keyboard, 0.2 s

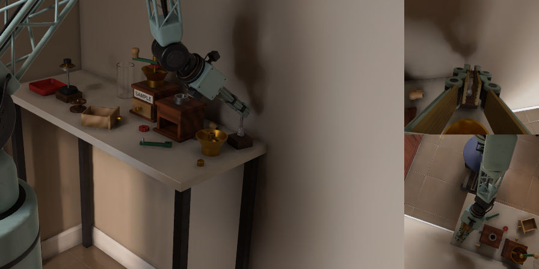R 158 655 1675, 66 63 41, 52 0 -85, 8. Camera 778, 2 41 91, 100 -5 0

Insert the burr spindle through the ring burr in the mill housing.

> r9 x8
